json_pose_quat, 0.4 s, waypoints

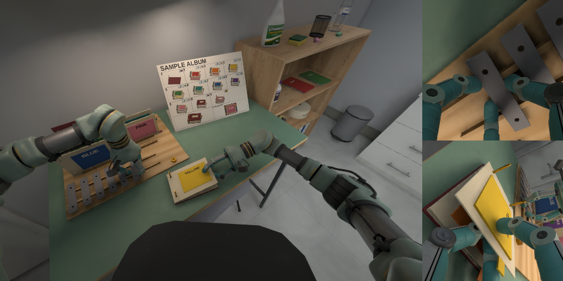R 442 38 36, -38 86 -33, 69 50 52, 6, tips 0 -11 147, 12 6 147, -8 2 146. L 443 310 24, 0 0 -100, -50 87 0, 29, tips 0 24 147, 18 -12 146, -18 -12 146. Base. Camera 106 6 560, 68 4 -73, 5 -100 0
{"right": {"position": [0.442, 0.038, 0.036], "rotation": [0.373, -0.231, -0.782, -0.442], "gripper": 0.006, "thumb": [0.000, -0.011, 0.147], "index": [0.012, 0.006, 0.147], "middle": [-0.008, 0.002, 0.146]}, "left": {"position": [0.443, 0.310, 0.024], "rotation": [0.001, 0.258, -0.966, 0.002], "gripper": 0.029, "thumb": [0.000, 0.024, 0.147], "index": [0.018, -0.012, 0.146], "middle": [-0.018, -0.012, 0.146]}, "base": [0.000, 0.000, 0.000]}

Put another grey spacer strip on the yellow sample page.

{"right": {"gripper": 0.017, "thumb": [0.000, -0.016, 0.147], "index": [0.015, 0.008, 0.147], "middle": [-0.014, 0.008, 0.147]}, "left": {"gripper": 0.013, "thumb": [0.000, 0.018, 0.144], "index": [0.015, -0.009, 0.145], "middle": [-0.015, -0.008, 0.144]}}
